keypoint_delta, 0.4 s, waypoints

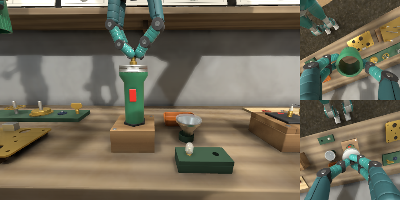R -26 -29 256, -1 100 0, -98 -1 21, 0, tips 0 -8 145, 12 6 146, -12 8 147. L -240 -93 213, 0 100 0, -85 0 52, 51, tips 0 34 145, 12 -34 147, -12 -33 147. Base. Head 0 14. Camera 155, 0 24 97, 100 0 0

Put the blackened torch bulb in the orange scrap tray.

R499500504496500518505500483t500507497i500495498m500494498 L500500500513499492488499507t500477493i500518496m500517496 B500500500
